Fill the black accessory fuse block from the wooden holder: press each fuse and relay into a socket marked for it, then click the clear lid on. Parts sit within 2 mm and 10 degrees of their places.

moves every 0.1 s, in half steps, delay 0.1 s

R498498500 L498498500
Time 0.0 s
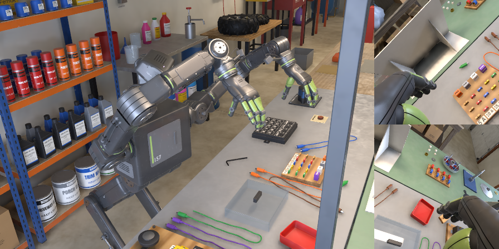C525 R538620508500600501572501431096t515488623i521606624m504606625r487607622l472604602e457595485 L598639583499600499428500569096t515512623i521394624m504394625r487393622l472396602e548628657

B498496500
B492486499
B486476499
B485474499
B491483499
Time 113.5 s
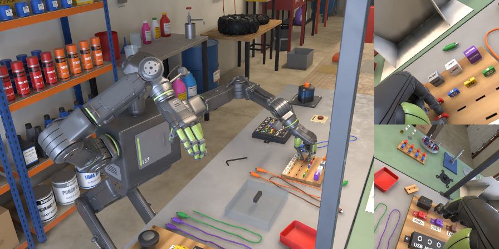C525 R492620468499600501572501431096t515488623i521606624m504606625r487607622l472604602e411605457 L603693563503600497412504547000t515463624i516443625m507456574r490460566l478461560e549645646

Lt500499500i500503500
Lt501496498i501504498m500500499
Lt501492497i501508496m500500497r500500497l501499498
Lt501490496i501509496l501499497
Li502509497m500500497
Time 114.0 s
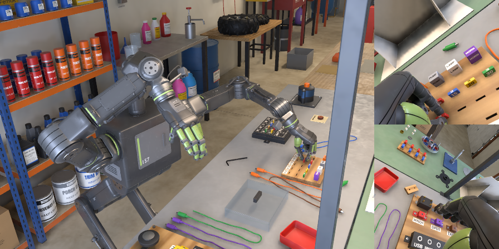C525 R492620468499600501572501431096t515488623i521606624m504606625r487607622l472604602e411605457 L603692563503600497412504547000t515462624i516446625m507456573r490460565l478461559e549645646

Lt501491497m500500497r500500497l501500498
Lm500500497l501500498
Lm500500497r500500497l500500498
L498496500
L498490500m500500497r500499497l500500498
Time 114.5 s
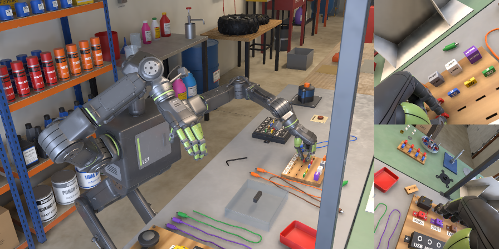C525 R492620468499600501572501431096t515488623i521606624m504606625r487607622l472604602e411605457 L603693563503600497412504547000t515461624i517446625m507456568r490460560l479460555e549645646

L496480501
L495462505m500500497r500499497l501499498
L495446513
L494438542m500499498r500499498l500499498
L491442570
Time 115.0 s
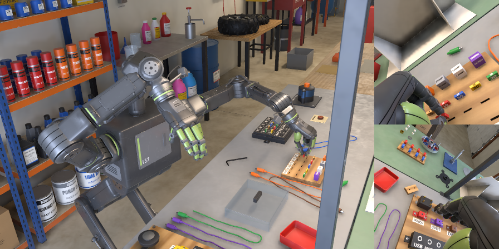C525 R492620468499600501572501431096t515488623i521606624m504606625r487607622l472604602e411606457 L602684565503600497412504547000t515461624i517446625m507456564r490459557l479459552e547646649

L487458587
L487474598m500500499r500498499l500499499
L488488600
L488496600
L486498600e460564521
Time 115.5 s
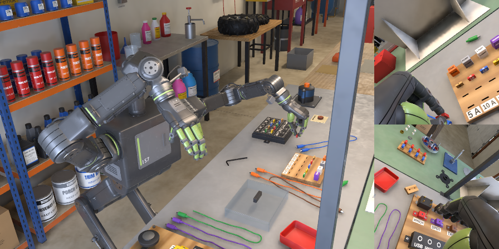C525 R492619468499600501572501431096t515488623i521606624m504606625r487607622l472604602e411606457 L601676588504600496412505546000t515461624i517446625m507455563r490457556l478458551e539661658

L488498602e461556517
L488500602e461548515
L488498600
L488498600
L488500600
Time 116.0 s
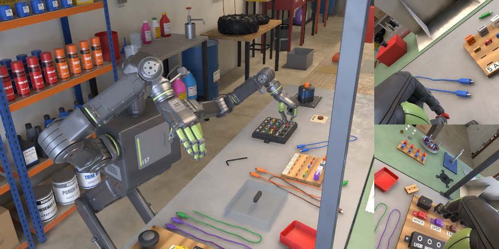C525 R492619468499600501572501431096t515488623i521606624m504606625r487607622l472604602e411606457 L597676618504600497412505546000t515461624i517446625m507455563r490457555l478458550e527679662

L488502600t502492498
L490504601
L491510599
L490520592
L492532568
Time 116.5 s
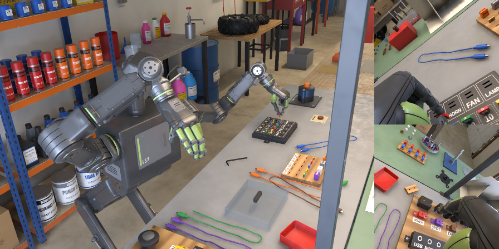C525 R492619468500600501572501431096t515488623i521606624m504606625r487607622l472604602e411606457 L595678646504600497411505546000t515461624i517446625m507455563r490457555l478458550e521685663

L494538542
L498530518e481512504
L499520504
hold
L499500496500500500500
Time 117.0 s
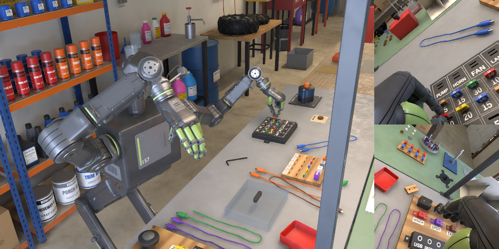C525 R492619468500600501572501431096t515488623i521606624m504606625r487607622l472604602e411606457 L594685654504600497411505546000t515461624i517446625m507455563r490457555l478458550e517688663

hold
L500498498
hold
L500500498499494496500
L502502499498488491500
L500502498
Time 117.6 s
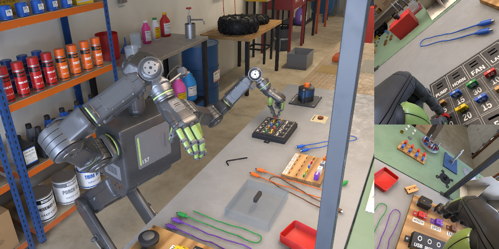C525 R492619468499600501572501431096t515488623i521606624m504606625r487607622l472604602e411606457 L594686654506600497410507543000t515461624i517446625m507455563r490457555l478458550e516690663

L500502498500496498500
L500506498
L500508498
L498506500500500502500
hold
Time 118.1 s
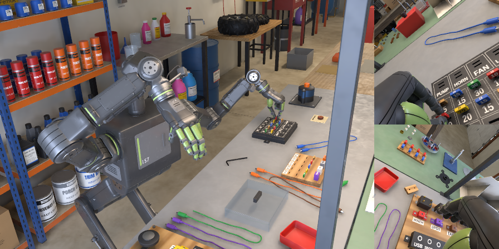C525 R492619468500600501572501431096t515488623i521606624m504606625r487607622l472604602e411606457 L595687654508600497409509541000t515461624i517446625m507455563r490457555l478458550e515691663

hold
hold
L498504500503500505500t503488496i501512495r500501501l500500501
L498506500504500507500t504478490i503522489m500500501r500501502l501501502
L498510501504500509500t505468483i506531482l501500501
